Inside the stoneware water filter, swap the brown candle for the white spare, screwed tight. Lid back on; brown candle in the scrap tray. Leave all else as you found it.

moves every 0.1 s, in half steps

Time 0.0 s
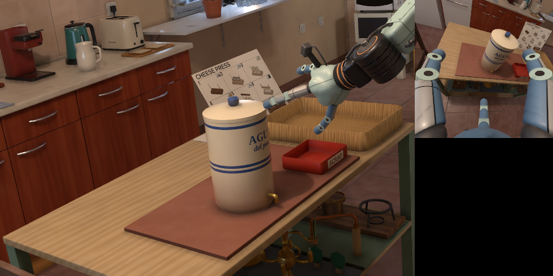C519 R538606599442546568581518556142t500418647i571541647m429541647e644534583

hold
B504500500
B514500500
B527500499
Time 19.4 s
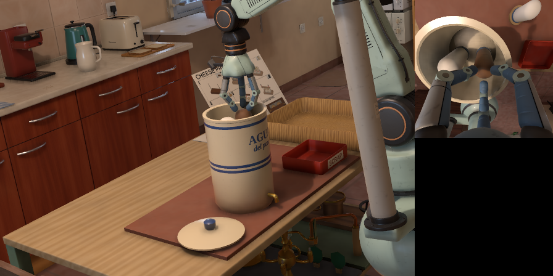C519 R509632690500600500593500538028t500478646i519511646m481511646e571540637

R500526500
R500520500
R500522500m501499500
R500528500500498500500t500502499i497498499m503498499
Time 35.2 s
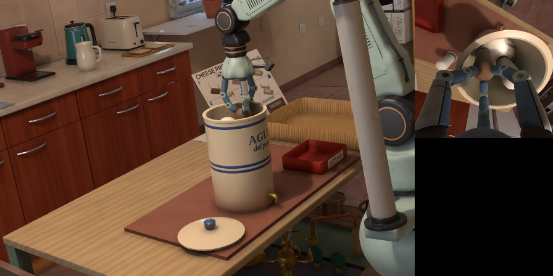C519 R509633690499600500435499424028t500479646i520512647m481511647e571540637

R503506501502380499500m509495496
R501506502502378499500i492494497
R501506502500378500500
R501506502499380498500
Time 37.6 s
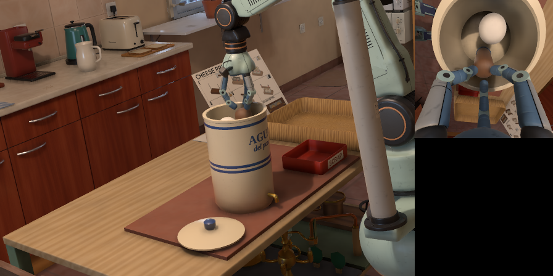C519 R509630690500600500447500585027t500478647i519511647m482511647e572540636

R500500500498610501500
R500500500500610500500
R500500500500610500500
R500504500500608500500
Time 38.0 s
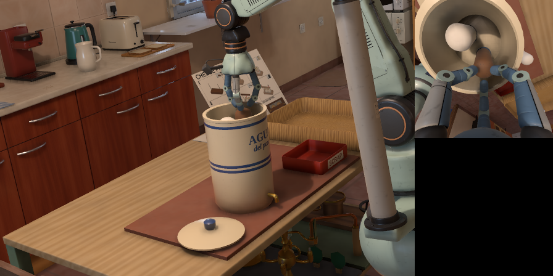C519 R509630690500600500535500594027t500478647i519511647m482511647e572540636

R500508500500600500500
R500506500500564500500
R500502500500524500500
hold
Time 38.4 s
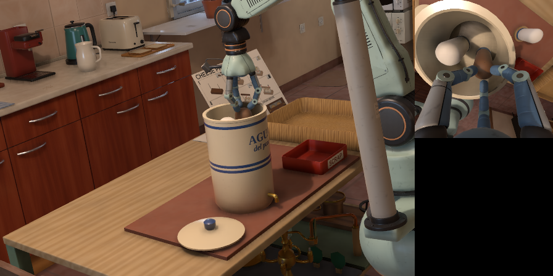C519 R509631690500600500568500573027t500478647i519511647m482511647e571540637

hold
R500510500
R500516500500492500500
R500512500500454500500
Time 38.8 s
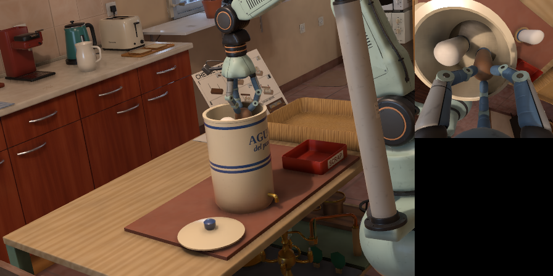C519 R509632690500600500564500577028t500479646i519512647m481511647e571540637

R500508500500412500500
R500508500500392500500m501499499
R500508500500388500500i499498500m502499499
R500508500500388500500
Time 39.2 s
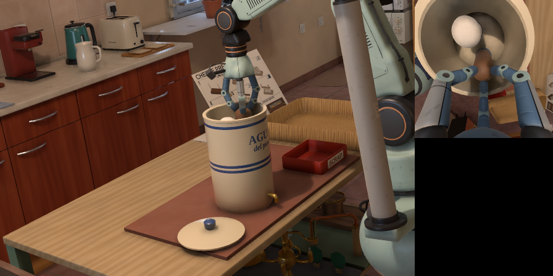C519 R509633690500600500491500600028t500479646i519512647m480511647e571540637

R500508500500388500500
R500508500502388499500
R500508500502388499500i499497499m503499499
R500508500499388498500
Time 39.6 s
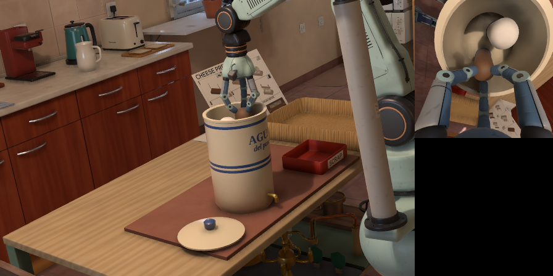C519 R509632690499600500420499560028t500479646i519512647m480511647e571540637

R501508502499388498500
R501508502502388499500m503499499
R500508500502390499500t500500501
R500508500500388500500m503498500
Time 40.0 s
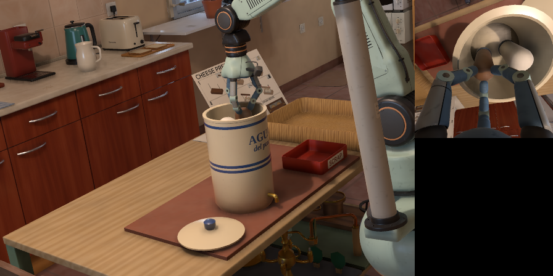C519 R509632690500600500400500492028t500479646i520511647m481511647e571540637

R501508502500388500500i498497499
R501508502502388499500
R500508500502388499500i497496499m503498499
R501508502499388498500
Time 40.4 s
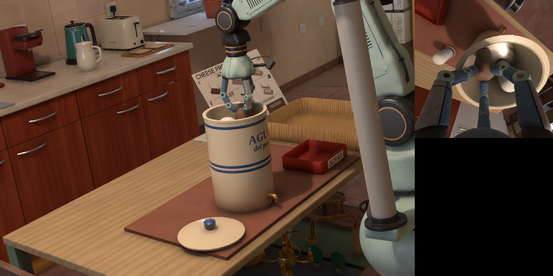C519 R509632690499600500447500415028t500479647i520511647m481511647e571540637

R501508502499388498500i496496499
R500508500500388500500
R500508500500396500500i496495499m504498498
R501508502500434500500
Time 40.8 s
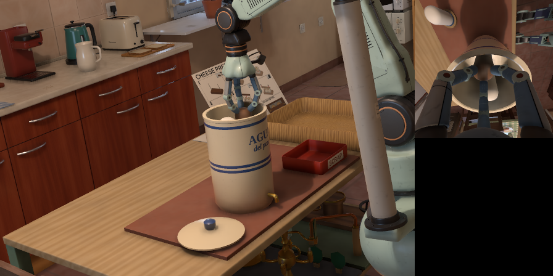C519 R509632690500600500520500402028t500478647i519511647m480511647e571540637

Rm505498498
hold
R498508501
Rt500498500i499496498m503500498
R497508499501498497500
